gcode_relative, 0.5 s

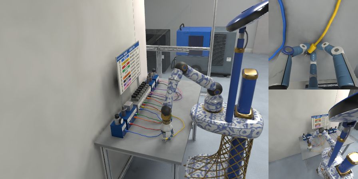R 361 328 835, 0 0 -100, -79 61 0, 21, tips 0 -18 147, 15 9 147, -17 10 147. Base. Camera 41 1607 1928, 36 -82 -45, -93 -36 -7

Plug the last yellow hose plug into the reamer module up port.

G91 G1 X-0.5 Y-0.4 Z-0.1 A0.0 B0.0 C0.0 S26.6
M100 (thumb) 0.0 34.6 -21.4
M100 (index) -34.0 -20.2 -31.7
M100 (middle) 38.2 -21.8 -29.8
